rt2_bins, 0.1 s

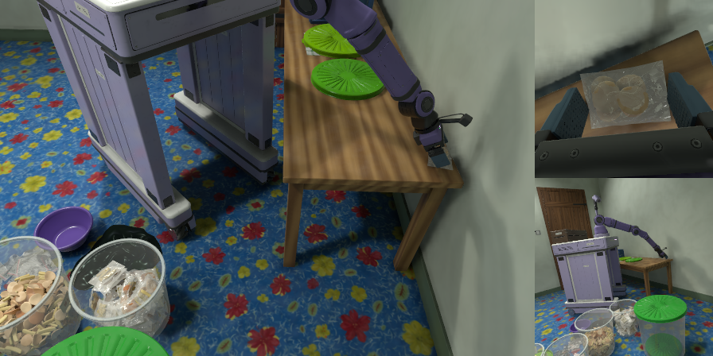R 974 348 546, 51 33 -79, 52 -85 -1, 94. Camera 1243 -627 1275, -52 49 -70, 68 73 1

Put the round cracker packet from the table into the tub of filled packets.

0 128 128 128 128 128 128 0
